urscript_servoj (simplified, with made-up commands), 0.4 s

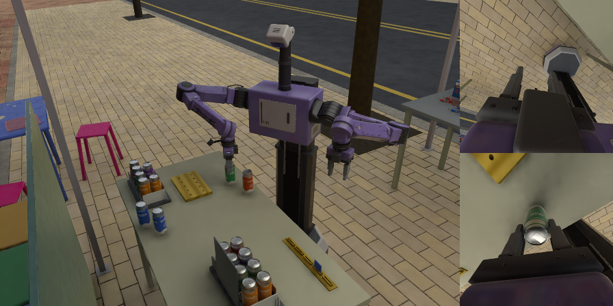R joints 112 50 61 134 68 85 111, 352 -144 106, 0 0 -100, -83 -55 0, 48. L joints 146 100 52 129 -30 -141 84, 351 390 227, 0 0 -100, -6 -100 0, 53. Torso joints 738. Base. Camera 1604 759 1057, -71 -51 -49, -55 83 -6
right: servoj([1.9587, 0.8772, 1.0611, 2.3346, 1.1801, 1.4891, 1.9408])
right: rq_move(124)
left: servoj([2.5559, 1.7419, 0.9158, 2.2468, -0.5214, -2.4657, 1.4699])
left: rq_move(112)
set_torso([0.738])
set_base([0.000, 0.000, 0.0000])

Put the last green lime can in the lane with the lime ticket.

right: servoj([2.0571, 0.9109, 1.1164, 2.3410, 1.2756, 1.5826, 1.8580])
right: rq_move(144)
left: servoj([2.5553, 1.7442, 0.9175, 2.2483, -0.5199, -2.4684, 1.4717])
